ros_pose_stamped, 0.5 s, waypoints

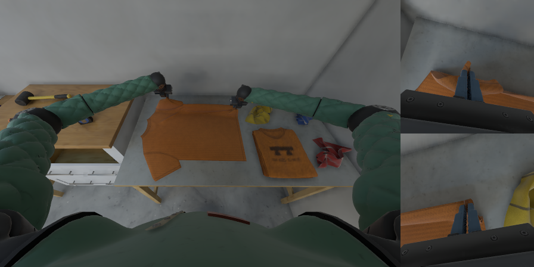R 888 -256 889, 48 0 -88, 0 -100 0, 5. L 923 237 959, 52 0 -85, 0 -100 0, 4. Base. Head 0 53. Camera 141 0 1553, 60 0 -80, 0 -100 0
right_pose: {position: {x: 0.8880, y: -0.2560, z: 0.8889}, orientation: {x: -0.969, y: 0.001, z: -0.246, w: 0.000}}
right_gripper: {position: 0.0055}
left_pose: {position: {x: 0.9232, y: 0.2371, z: 0.9586}, orientation: {x: 0.962, y: -0.001, z: 0.272, w: 0.000}}
left_gripper: {position: 0.0035}
base: {forward: 0.0000, left: 0.0000, turn_left: 0.000}
head: {pan: 0.000, tilt: 0.919}

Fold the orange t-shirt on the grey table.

right_pose: {position: {x: 0.8551, y: -0.2564, z: 0.8913}, orientation: {x: -0.964, y: 0.001, z: -0.266, w: 0.000}}
right_gripper: {position: 0.0070}
left_pose: {position: {x: 0.8516, y: 0.2376, z: 0.9621}, orientation: {x: 0.958, y: -0.001, z: 0.286, w: 0.001}}
left_gripper: {position: 0.0013}
head: {pan: -0.001, tilt: 0.919}
